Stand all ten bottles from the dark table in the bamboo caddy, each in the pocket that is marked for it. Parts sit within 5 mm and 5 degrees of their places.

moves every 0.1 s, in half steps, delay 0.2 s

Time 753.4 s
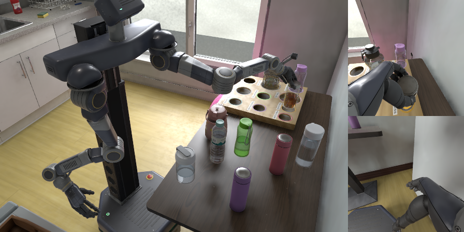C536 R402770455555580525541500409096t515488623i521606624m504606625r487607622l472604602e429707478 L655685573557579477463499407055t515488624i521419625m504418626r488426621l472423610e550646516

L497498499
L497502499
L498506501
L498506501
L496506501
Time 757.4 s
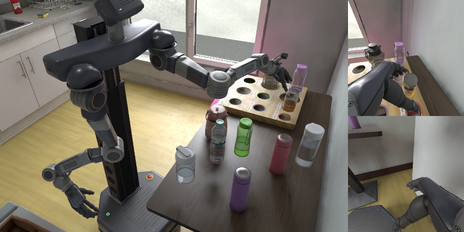C536 R402770455555580525541500409096t515488623i521606624m504606625r487607622l472604602e429708478 L642681563554578469452499412092t515507624i521400626m504400626r487399621l473406607e543644504

L496490414497536497500
L498492415497536497500
L500494415497536497500
L499494411497536497500
L499494406497536497500e493494492
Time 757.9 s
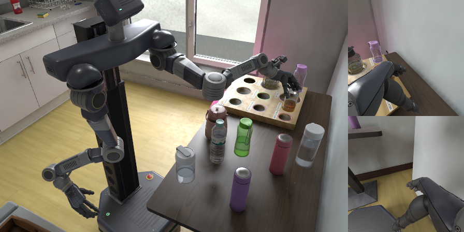C536 R402770455555580525541500409096t515488623i521606624m504606625r487607622l472604602e429708478 L640677539543576451425499434094t515508624i521398626m504399626r487398621l472399604e538643499

L500494404497534497500e493492492
L502494401497532497500e493492492
L500494402497530499500
L500494404497526499500
L500494421497516499500
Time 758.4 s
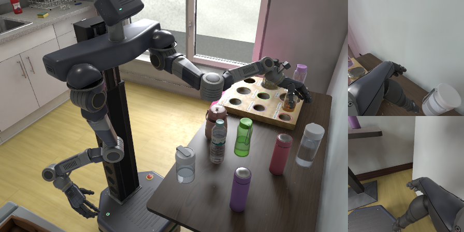C536 R402770455555580525541500409096t515488623i521606624m504606625r487607622l472604602e429707478 L640676512526573437408500461094t515508624i521398626m504399626r487398621l472399604e535642496

L498496443499508498500
L499496468499504498500
hold
hold
hold
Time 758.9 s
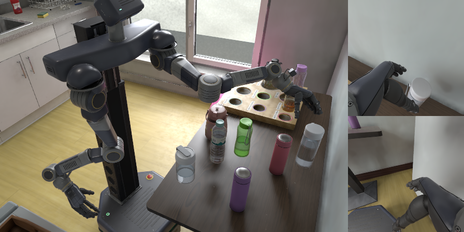C536 R402770455555580525541500409096t515488623i521606624m504606625r487607622l472604602e429708478 L640675493518572433403501475094t515508624i521398626m504399626r487398621l472399604e533642494

hold
hold
L500500504
hold
hold
hold
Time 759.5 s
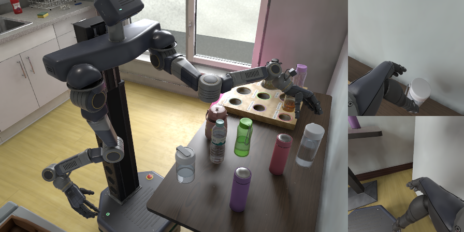C536 R402770455555580525541500409096t515488623i521606624m504606625r487607622l472604602e429708478 L640675493518572433403501475094t515508624i521398626m504399626r487398621l472399604e533642494

L500516489
L504536475501500502500
L507554461e496522501
L510560453e499520503
L509554456
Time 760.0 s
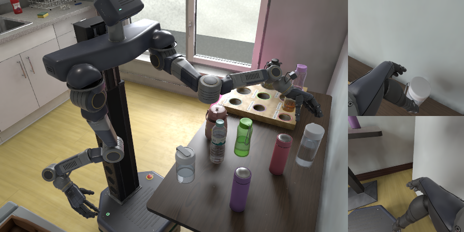C536 R402770455555580525541500409096t515488623i521606624m504606625r487607622l472604602e429708478 L641679491517572433403500475094t515508624i521398626m504399626r487398621l472399604e533644495

L506540466t500496500i500502500m500503500r500505500l500503502
L504526477t500488500i500510500m500511500r500513500l500510504
L503516484i500511500m500511500r500513500
L501508491t500490500i500509500m500511500r500513500l500507503
Lt500489500i500509500m500512500r500513500l500510502
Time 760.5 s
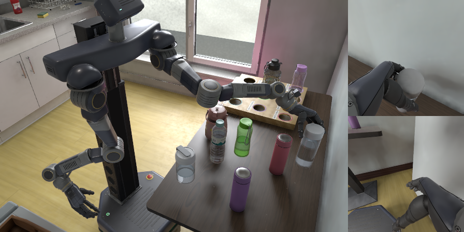C536 R402770455555580525541500409096t515488623i521606624m504606625r487607622l472604602e429708478 L643692480517573433403500475086t515503625i521402626m504402626r487403621l472403606e533649495

Lt500488500i500510500m500512500r500512500l500515501
Lt500501500i500502500m500499500r500501500l500506500
Lt500494500i500497500m500501499r501498500l500497499
Lt500483500i499501500m500503499
Lt501474498i499508500m500507499r500501500
